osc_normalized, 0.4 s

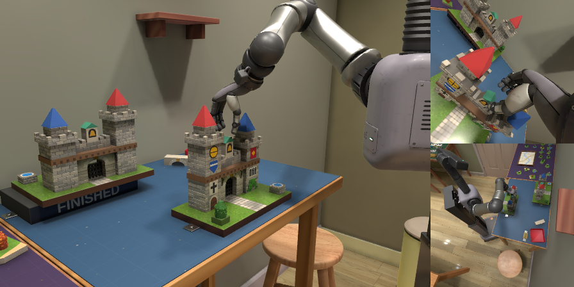R 422 -77 188, 0 0 -100, 83 -56 0, 37, tips 13 15 105, 18 64 105, 3 64 106, -10 65 102. Base. Camera 343 741 352, 12 -96 -24, -99 -12 0

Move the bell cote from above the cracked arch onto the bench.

[0.000, 0.003, -0.185, 0.000, 0.000, 0.000, 0.50, -0.001, 0.042, -0.001, 0.000, -0.071, -0.003, 0.000, -0.048, 0.002, 0.000, -0.068, 0.000, 0.000, 0.000, 0.000]
